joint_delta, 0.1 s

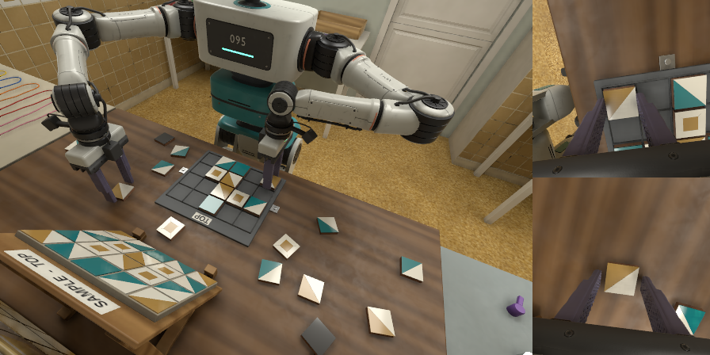R joints 92 28 -100 81 -87 82 -48, 531 -148 22, 0 0 -100, -98 -18 0, 62. L joints 85 58 -91 138 -96 88 -10, 300 200 29, 0 0 -100, 100 0 0, 47. Torso joints 351. Base. Camera 792 361 555, -66 -24 -71, -42 90 9

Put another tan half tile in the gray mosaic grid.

R497499499498498497500500 L497500498500495498500490 B500500500
